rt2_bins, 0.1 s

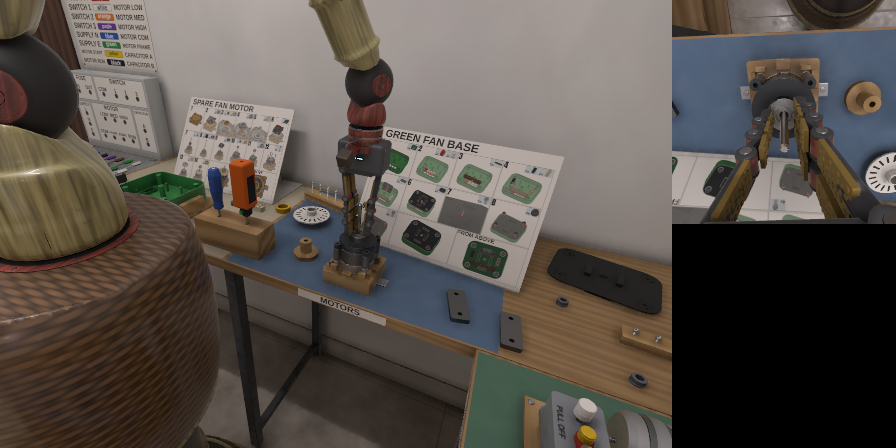R 383 -329 131, 0 0 -100, 11 99 0, 22. Base. Camera -242 -489 484, 83 28 -48, 33 -94 3

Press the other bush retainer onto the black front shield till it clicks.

0 129 128 145 128 128 128 212 128 128 128
